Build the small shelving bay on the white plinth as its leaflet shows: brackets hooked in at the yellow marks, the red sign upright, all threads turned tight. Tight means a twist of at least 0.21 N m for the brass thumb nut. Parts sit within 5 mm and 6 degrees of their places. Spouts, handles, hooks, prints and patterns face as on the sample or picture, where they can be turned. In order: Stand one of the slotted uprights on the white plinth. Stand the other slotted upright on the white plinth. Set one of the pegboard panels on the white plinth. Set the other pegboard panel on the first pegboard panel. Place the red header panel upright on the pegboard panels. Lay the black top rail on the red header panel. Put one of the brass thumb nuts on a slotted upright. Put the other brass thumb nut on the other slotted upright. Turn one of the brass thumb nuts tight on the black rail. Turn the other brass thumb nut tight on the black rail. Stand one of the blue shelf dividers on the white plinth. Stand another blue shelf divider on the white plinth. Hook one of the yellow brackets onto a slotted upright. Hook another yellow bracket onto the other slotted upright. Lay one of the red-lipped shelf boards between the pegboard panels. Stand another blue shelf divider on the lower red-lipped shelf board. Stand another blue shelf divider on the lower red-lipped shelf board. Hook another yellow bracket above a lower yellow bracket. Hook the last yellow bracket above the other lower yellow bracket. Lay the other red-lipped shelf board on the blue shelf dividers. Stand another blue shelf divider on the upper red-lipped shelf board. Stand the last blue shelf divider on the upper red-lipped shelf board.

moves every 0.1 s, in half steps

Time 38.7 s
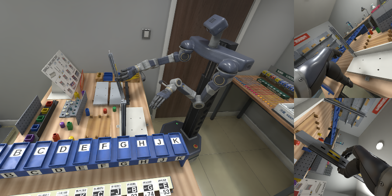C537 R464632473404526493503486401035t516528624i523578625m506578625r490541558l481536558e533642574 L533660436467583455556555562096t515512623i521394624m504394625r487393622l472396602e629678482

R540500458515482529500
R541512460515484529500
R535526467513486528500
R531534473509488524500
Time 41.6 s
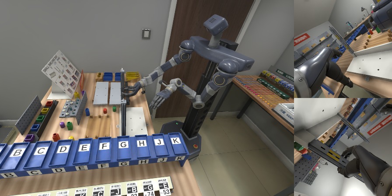C537 R473654463402503481519503402035t516528624i523578625m506577625r490541558l481536558e546661570 L533660436467583455556555562096t515512623i521394624m504394625r487393622l472396602e629678482

R502500500
hold
Rt501525491i499487498m500488497l500499501
R502500500t500509498i500495500m500496499l500500501
Rt500499500i500501500m500501500l500501500
Rt500498500i500502500m500502500l500501499
Rt500497500i500503500m500503500
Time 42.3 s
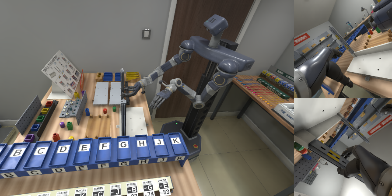C537 R473654463402503481519503402039t516525624i523580626m506579625r490541558l480536558e546661570 L533660436467583455556555562096t515512623i521394624m504394625r487393622l472396602e628678482

Rt500497500i500504500m500504500l501500500
Rt500481500i500511500m500512500r500499503l500501501
Rt500481500i500511500r500499506l500501500
Ri501506500m501506500l500501500
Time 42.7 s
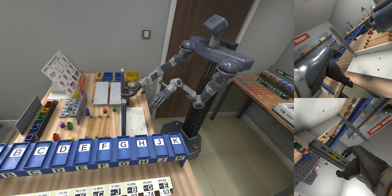C537 R473654463402503481519503402063t516511624i523589626m506589625r490540560l479536559e546661570 L533660436467583455556555562096t515512623i521394624m504394625r487393622l472396602e628678482

Rt499494500i501499500m501499500l500501500
Rr500500502l500502501
Rr500500502
R504498500r500500502
